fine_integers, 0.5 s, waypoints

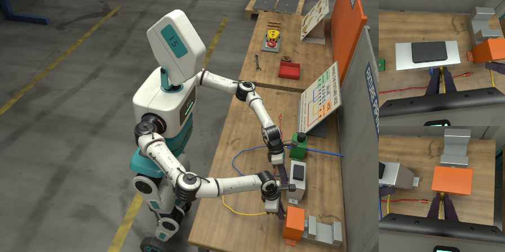R 649 -229 58, 37 16 -92, 7 -99 -14, 13. L 638 -43 58, 40 -18 -90, 7 -97 23, 13. Base. Camera 559 -1088 1270, -26 70 -67, 94 34 -1
64945,-22911,5837,-29341,-573,-5652,1344,63800,-4254,5832,28656,1653,5870,1345,0,0,0

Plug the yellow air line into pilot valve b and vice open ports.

65068,-22850,5938,-29324,-595,-5680,2843,63904,-4296,5926,28630,1650,5938,2345,-74,5,-5
